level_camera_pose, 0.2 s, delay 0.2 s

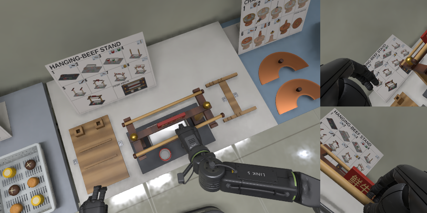R 71 745 114, -10 96 25, -37 -27 89, 7, tips 12 32 105, 17 51 106, 3 52 106, -8 34 56, -18 33 50. L -162 676 -80, -6 94 34, 15 34 -93, 40, tips 12 -13 104, 20 -65 105, 5 -66 105, -8 -33 56, -18 -33 50. Base. Camera 1047, 0 96 28, 100 0 0
R518686279490596525463473589007t500500500i500500500m500500500r500500500l500500500 L459669230494594534515534407040t500500500i500500500m500500500r500500500l500500500 B500500500

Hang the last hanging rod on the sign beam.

R518695279489596525464472589000t500519492i500492497m501493498 Lt501501500
